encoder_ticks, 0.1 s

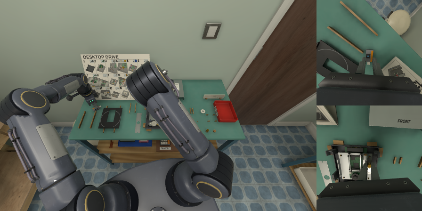R joints -43 64 -60 101 47 45 155, 474 -172 37, 0 0 -100, -12 -99 0, 10. L joints 10 60 10 61 -33 62 -59, 621 254 39, 0 1 -100, 94 34 0, 19. Torso joints 541. Base. Head -15 54. Camera 44 -18 724, 56 -15 -81, -26 -97 0
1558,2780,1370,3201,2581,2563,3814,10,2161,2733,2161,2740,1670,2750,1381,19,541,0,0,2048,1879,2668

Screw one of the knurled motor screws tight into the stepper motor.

1558,2779,1370,3201,2580,2562,3809,25,2161,2733,2161,2740,1670,2750,1381,19,541,0,0,2048,1880,2668
